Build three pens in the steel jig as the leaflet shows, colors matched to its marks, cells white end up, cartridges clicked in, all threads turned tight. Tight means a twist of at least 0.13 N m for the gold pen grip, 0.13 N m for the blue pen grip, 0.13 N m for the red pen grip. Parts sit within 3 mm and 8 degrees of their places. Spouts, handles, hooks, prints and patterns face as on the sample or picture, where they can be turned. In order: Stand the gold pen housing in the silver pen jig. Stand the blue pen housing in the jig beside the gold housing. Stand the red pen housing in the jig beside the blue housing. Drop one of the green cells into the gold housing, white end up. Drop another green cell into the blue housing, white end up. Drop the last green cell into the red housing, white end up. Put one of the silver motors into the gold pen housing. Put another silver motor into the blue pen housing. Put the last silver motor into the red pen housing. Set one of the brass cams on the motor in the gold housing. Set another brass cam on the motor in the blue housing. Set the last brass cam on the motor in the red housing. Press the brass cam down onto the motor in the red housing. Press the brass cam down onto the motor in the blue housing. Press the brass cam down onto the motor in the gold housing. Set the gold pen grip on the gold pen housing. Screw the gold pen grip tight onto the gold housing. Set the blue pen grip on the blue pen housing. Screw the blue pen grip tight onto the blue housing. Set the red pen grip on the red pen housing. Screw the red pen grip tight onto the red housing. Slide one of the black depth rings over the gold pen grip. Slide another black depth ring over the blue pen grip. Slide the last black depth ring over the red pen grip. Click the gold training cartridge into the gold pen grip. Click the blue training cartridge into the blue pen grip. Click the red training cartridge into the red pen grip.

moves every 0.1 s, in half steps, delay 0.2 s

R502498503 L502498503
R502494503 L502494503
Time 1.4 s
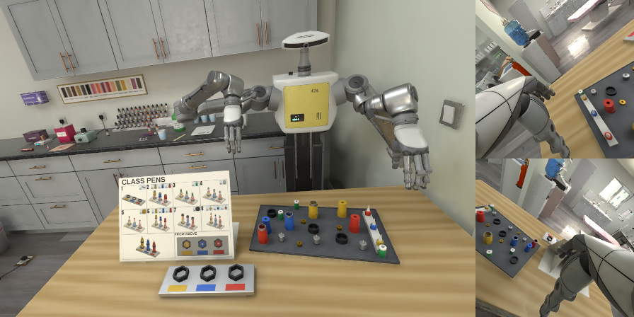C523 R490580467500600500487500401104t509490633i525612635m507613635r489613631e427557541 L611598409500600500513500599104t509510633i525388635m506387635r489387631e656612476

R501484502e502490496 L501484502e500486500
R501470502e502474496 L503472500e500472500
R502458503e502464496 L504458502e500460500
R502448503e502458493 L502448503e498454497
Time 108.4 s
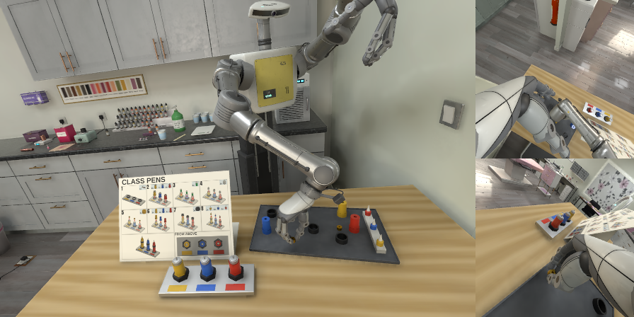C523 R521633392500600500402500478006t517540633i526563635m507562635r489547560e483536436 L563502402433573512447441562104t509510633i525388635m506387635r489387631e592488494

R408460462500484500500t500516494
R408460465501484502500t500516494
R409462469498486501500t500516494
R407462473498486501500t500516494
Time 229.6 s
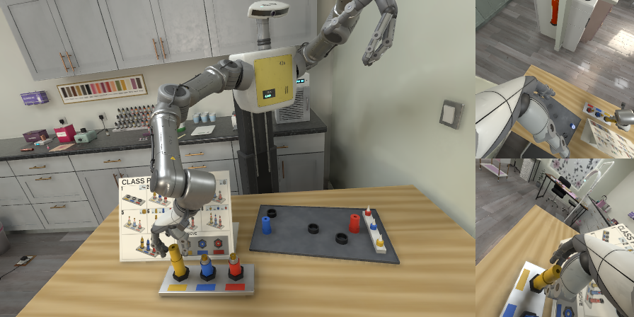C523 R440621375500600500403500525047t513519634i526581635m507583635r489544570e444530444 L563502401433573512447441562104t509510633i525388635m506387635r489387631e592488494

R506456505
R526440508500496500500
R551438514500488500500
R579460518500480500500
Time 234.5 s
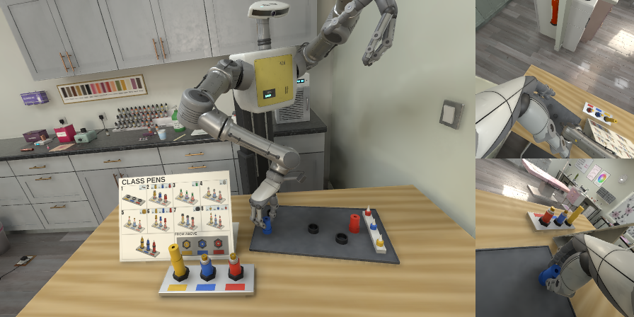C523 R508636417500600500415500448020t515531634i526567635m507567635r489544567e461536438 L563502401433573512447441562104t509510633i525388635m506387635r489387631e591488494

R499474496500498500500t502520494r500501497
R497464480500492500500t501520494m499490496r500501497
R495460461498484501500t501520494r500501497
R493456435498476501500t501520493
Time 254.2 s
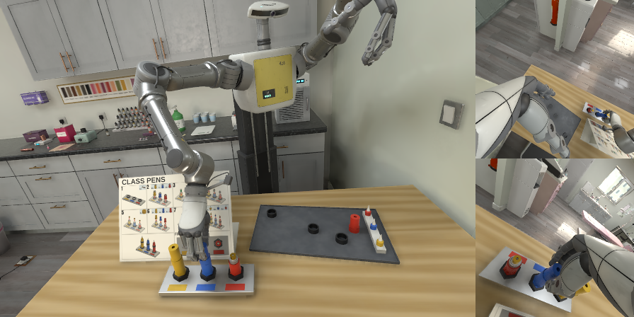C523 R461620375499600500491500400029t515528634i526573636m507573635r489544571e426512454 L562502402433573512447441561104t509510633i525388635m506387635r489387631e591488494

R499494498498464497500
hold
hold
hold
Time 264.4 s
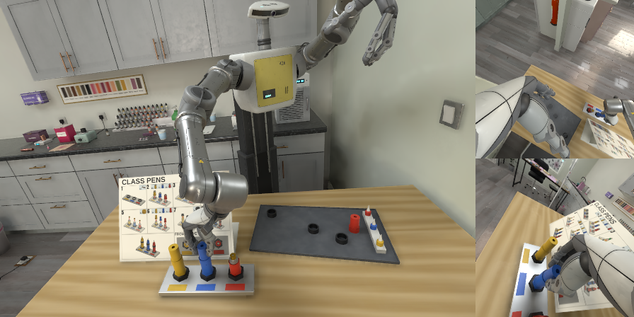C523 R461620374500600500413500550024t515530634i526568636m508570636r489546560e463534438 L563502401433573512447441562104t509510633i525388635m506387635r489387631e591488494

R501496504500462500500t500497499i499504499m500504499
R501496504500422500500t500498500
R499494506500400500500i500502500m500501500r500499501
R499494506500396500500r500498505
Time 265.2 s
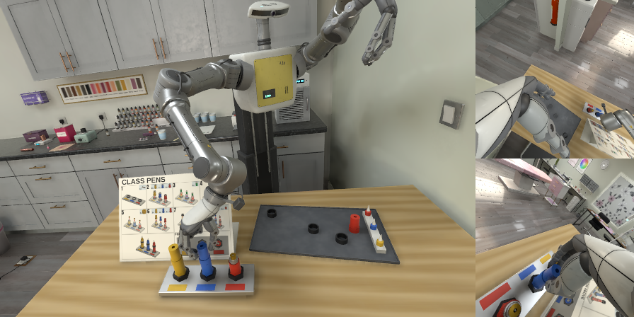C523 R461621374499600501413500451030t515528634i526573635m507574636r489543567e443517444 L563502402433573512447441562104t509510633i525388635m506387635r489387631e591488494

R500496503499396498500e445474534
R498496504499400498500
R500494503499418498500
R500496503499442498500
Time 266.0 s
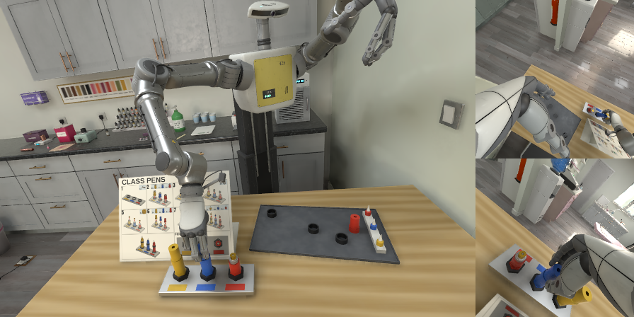C523 R461621375499600501509501400030t515528634i526573635m507574636r489543571e426510454 L563502401433573512447441561104t509510633i525388635m506387635r489387631e591488494

hold
R501496504499500498500
hold
hold
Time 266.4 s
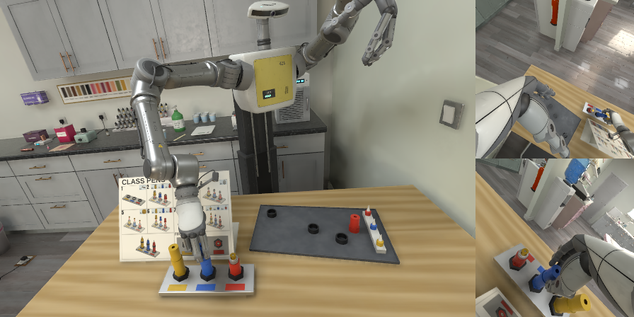C523 R461620374499600500518500402030t515528634i526573635m507574636r489543571e425511455 L563502401433573512447441562104t509510633i525388635m506387635r489387631e591488494

hold
R504498505500494500500t500502500i500497500m500497500
R504498505500490500500t501504500i500495500m500494500
R501498504500492500500t501504500i500495500
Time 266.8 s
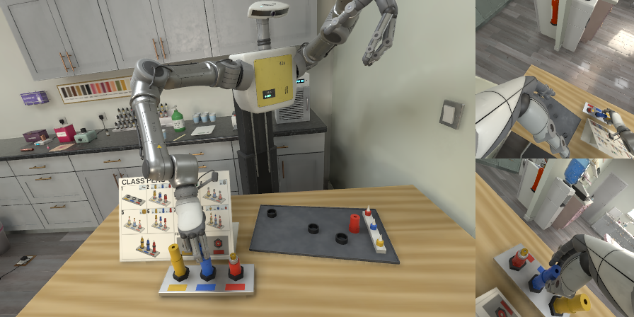C523 R461620374500600500519500402029t515528634i526572635m507573636r489543571e425511455 L563502401433573512447441562104t509510633i525388635m506387635r489387631e591488494

R502496506t500499500i500495500m500494500
Ri500494500m500499499
Rt501506498i499498499m500497498
Rt502516496i499497498m500495497r500500497
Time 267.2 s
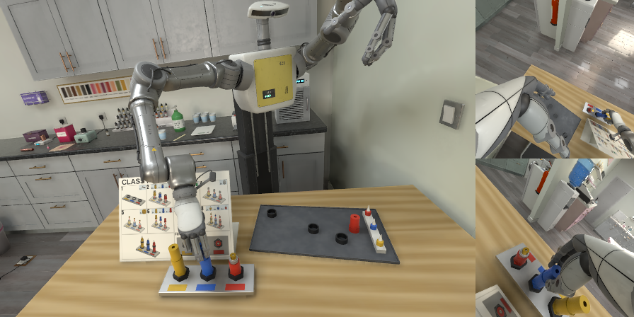C523 R461620374500600500523500403024t515528634i526567636m507568636r489543571e423513456 L563502401433573512447441562104t509510633i525388635m506387635r489387631e591488494

R502498506500502500500t502519496i499496498m499494498
R505498506500508500500t501516496i499494498m499493498r500500497
R505496506500516500500t501514496i499493498r500500497
R503498508500528500500t501515496i499492498m500492497r500500497
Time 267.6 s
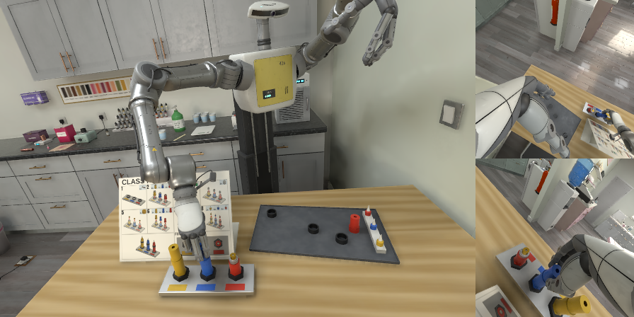C523 R461620374500600500521500402021t515532634i526568635m506568635r489543568e424512456 L563502401433573512447441562104t509510633i525388635m506387635r489387631e591488494

R504498505500540500500t501517495i499491497m500491496r500500497e525496481
R502496503500546503500t501519494i498490497m500490496r500501497e511510492
R500496503500546503500t501520494m500489496r500501497
R500498503498558501500t501520494i498490497r500501497
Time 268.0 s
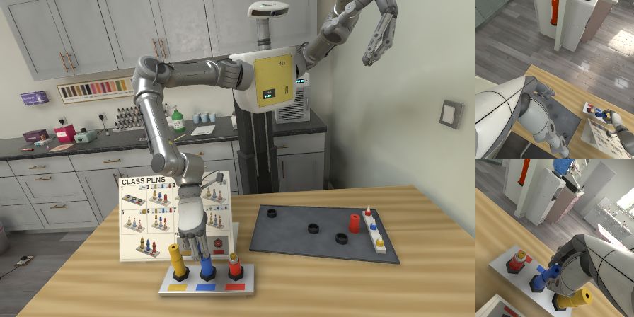C523 R461620374500600500495500400020t515532634i526567635m507568635r489544564e428510453 L563502401433573512447441561104t509510633i525388635m506387635r489387631e591488494

R501498504500580500500t501520494
R502496503501596502500t501520494m499490496r500501498
R502498503501602502500t501520494
R502498503500602503500t501520494r500502499
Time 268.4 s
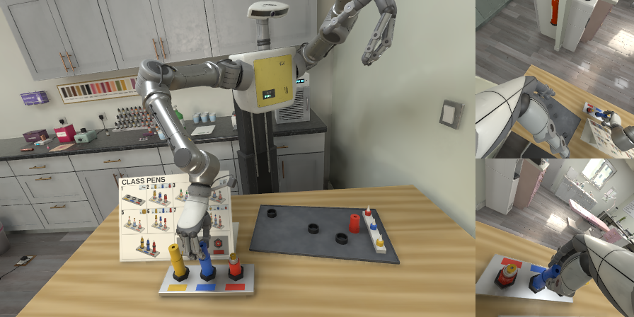C523 R461620374501600500445501417020t515531634i526567635m507568635r489545561e434513449 L562502402433573512447441562104t509510633i525388635m506387635r489387631e591488494

R501498504500602503500t501520494
R501498504501602502500t501520494
R501498504501604502500t501520494
R501498504501604502500t501520494
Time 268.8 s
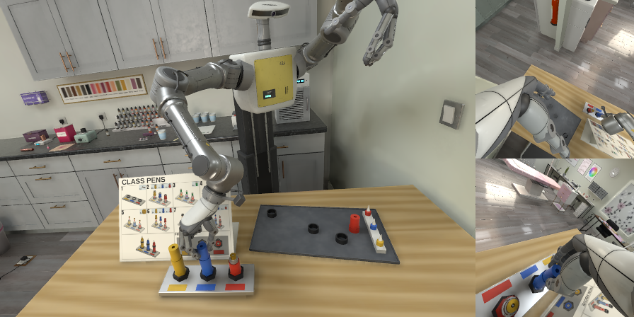C523 R461620374500600499403500475020t515531634i526567635m507568635r489547560e447520442 L563502401433573512447441562104t509510633i525388635m506387635r489387631e591488494

R502498506500602500500t501520494
R503498508500580500500t501520494
R500498507500540500500t501520494
R500498507t501520494
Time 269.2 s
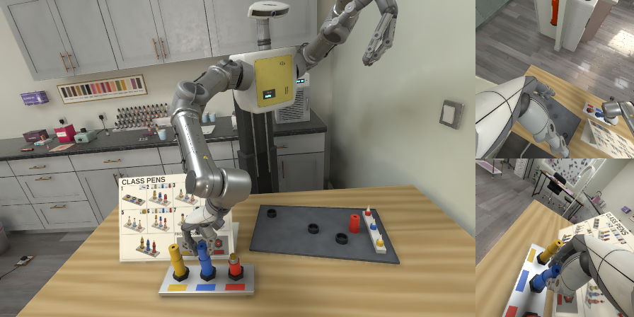C523 R461620374500600500410500543020t515532634i526567635m507568635r489547560e461532438 L563502401433573512447441562104t509510633i525388635m506387635r489387631e591488494

R500498507500500500500t501520494
Rt501520494
R501498504t501520494
Rt501520494
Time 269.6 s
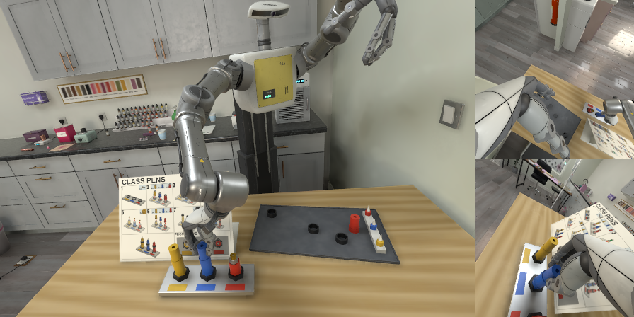C523 R461620374500600500412500547020t515532634i526567635m507568635r489547560e462533438 L563502401433573512447441562104t509510633i525388635m506387635r489387631e591488494

R501498504500502500500t500510497i499495498m500495498
R501498504500504500500t500499500i500499500m500499500
R501498504500504500500i500501500m500501500
hold
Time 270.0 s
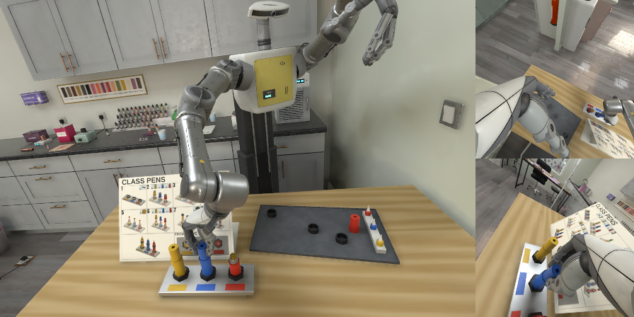C523 R461621374500600500413500548021t515530634i526568635m507568635r489547560e463534438 L563502401433573512447441562104t509510633i525388635m506387635r489387631e591488494

Rt500500499i500501500m500501500
Rt500499500i500501500m500501500
R501496504498478501500t500497500i500503500m500503500
R501496504498438501500i500504500m500503500
R499494506500408500500t500499500i500502500e441440512
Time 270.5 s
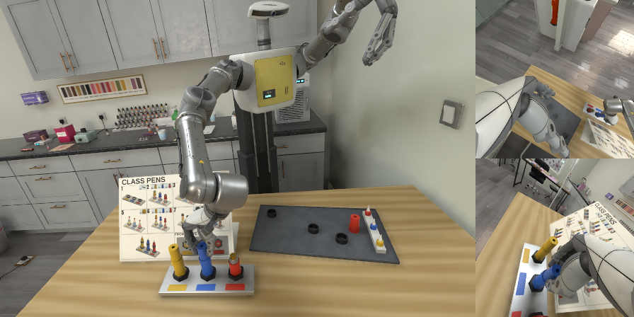C523 R461621374500600500412500548025t515529634i526570636m507570636r489547560e462533438 L563502401433573512447441562104t509510633i525388635m506387635r489387631e591488494

R499494506502398499500t500501500i500502500m500502500r500498504
R501494504500396500500m500501500r500499505
R501496504500396500500r500499506
R502496503499398498500r500499506
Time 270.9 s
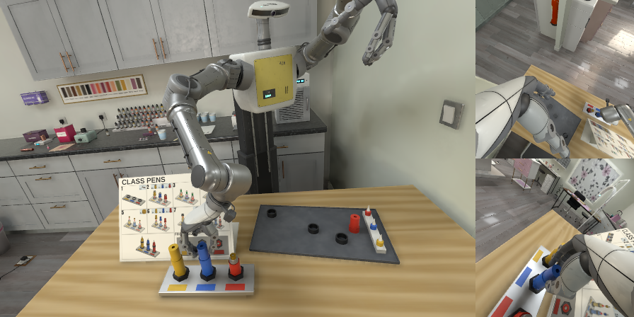C523 R461621374499600500401499484029t515528634i526573635m507573636r489546562e448520441 L563502401433573512447441562104t509510633i525388635m506387635r489387631e592488494

R501498504499398498500r500499505
R501496504500398500500r500499504
R500496503500398500500r500499502
R500496503499410498500e462488526
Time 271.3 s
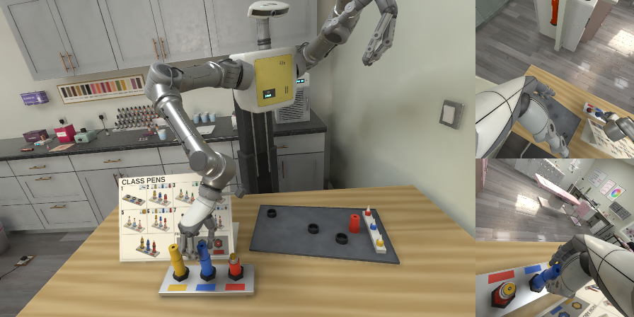C523 R461621374499600500439500421029t515528634i526574636m507574636r489544570e434513449 L563502401433573512447441562104t509510633i525388635m506387635r489387631e592488494

R498496501499434498500
R500496500500452497500e494496505
R498496501500458497500
R501496502499458498500
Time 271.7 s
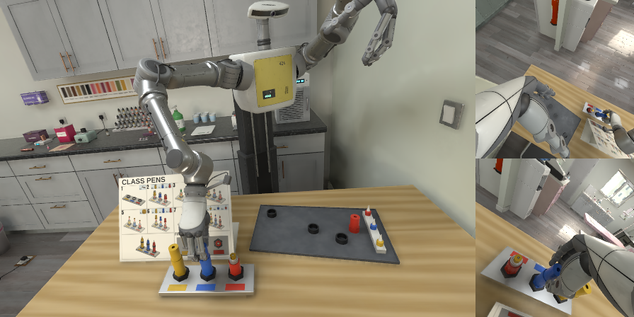C523 R461621375499600501497501400029t515528634i526574636m507574636r489543571e428510453 L562502402433573512447441562104t509510633i525388635m506387635r489387631e591488494

R498496501499470498500
hold
R498496501499498498500
R502496503
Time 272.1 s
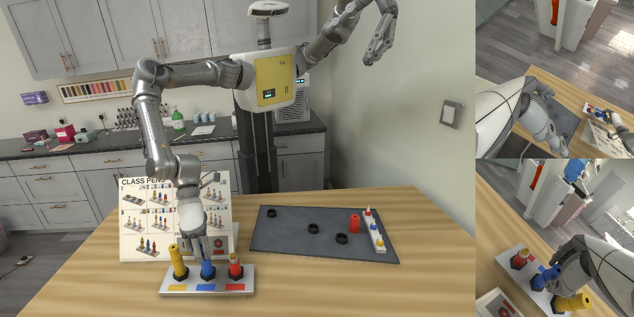C523 R461621374499600501519501402029t515528634i526574636m507574636r489543571e425511455 L563502401433573512447441562104t509510633i525388635m506387635r489387631e592488494

hold
Rt500499501i500499500m500499500
R502496506500498500500t500502501i500496500m500496500
R502496506500492500500t501504500i500495500m500494500
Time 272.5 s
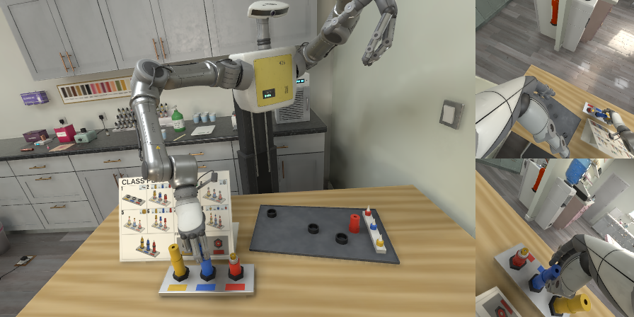C523 R461621374500600500519500402029t515528634i526573636m507574636r489543571e425511455 L563502401433573512447441562104t509510633i525388635m506387635r489387631e592488494

R502498506500492500500t501506500i500494500m500494500
Rt501503500i500494500m500494500
R504496505499498498500t500502499i499499499m500498499
Rt501511497i499496498m500496497r500500499
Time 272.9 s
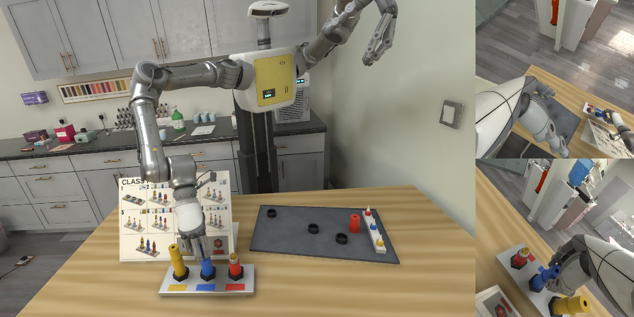C523 R461620374500600500523501403022t515530635i526569636m507568636r489543571e423513456 L563502402433573512447441562104t509510633i525388635m506387635r489387631e592488494

Rt502520494i498493497m500493496r500500497
Rt502523493i498490497m500490496
R505498506500506500500t502522493r500500497
R505498506498512501500t502521493i499489497r500500497
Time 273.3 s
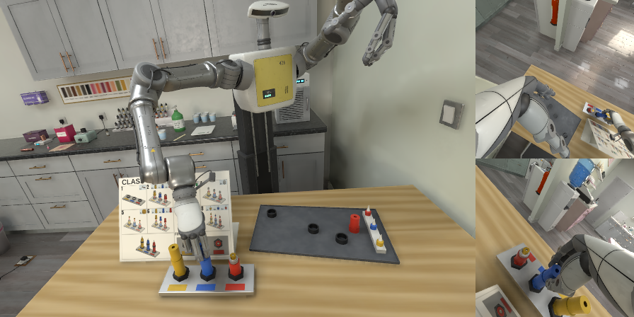C523 R461621374500600500524500403020t515532634i526568635m507568635r489544569e423513456 L563502401433573512447441562104t509510633i525388635m506387635r489387631e592488494

R505496506501524502500t502521493m499490496r500500497
R504498505501536502500t502521493r500500497e525490483
R502498503500542503500t502521494r500501497
R501496504498544501500t502521494r500501497
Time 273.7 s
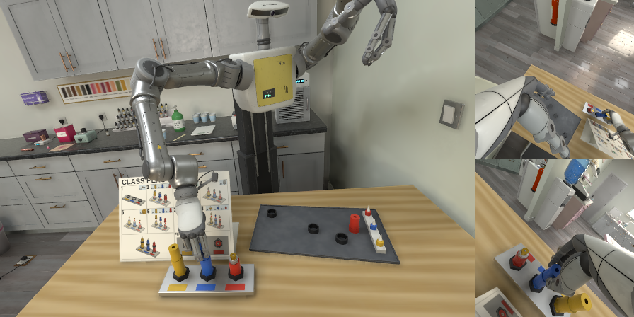C523 R461621374500600501511500401020t516532634i526568635m507568635r489544565e427509454 L563502402433573512447441562104t509510633i525388635m506387635r489387631e592488494

R501496504498550501500t502521493r500501497
R500498503501568502500t502521493r500501498
R502498503501590502500t502521493
R502496503500602503500t501521493r500502499
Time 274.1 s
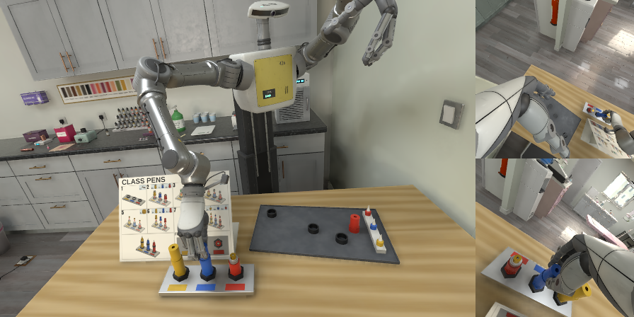C523 R461621374500600500477500403020t516532634i526568635m507568635r489545562e430510451 L562502401433573512447441562104t509510633i525388635m506387635r489387631e592488494

R502496503500602503500t501521493
R502498503500602500500t501521493
R501498504500604500500t501520493
R499498506501602502500t501520493
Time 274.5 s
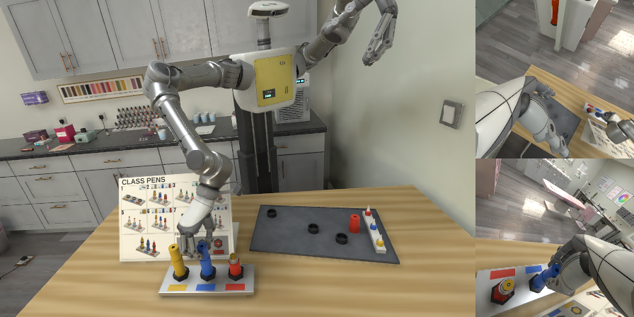C523 R461621374500600500419500441020t516532634i526568635m507568635r489547560e442516444 L563503401433573512447441561104t509510633i525388635m506387635r489387631e592488494

R501498504501602502500t501521493
R502496506501602502500t501521493
R502498506501596502500t501521493
R502498506500562500500t501521493
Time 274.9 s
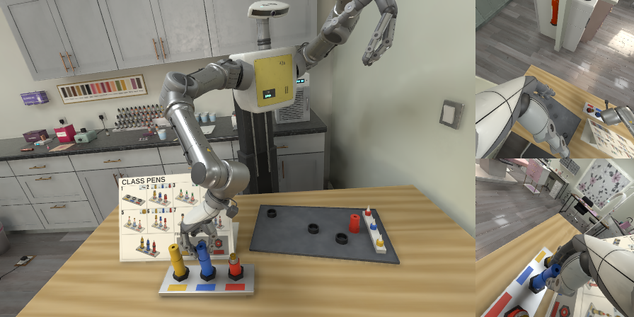C523 R461621374500600500401500511020t516532634i526568635m507568635r489547560e456527439 L563502401433573512447441562104t509510633i525388635m506387635r489387631e592488494

Rt501521493
Rt501520493
Rt501521493
Rt501521493
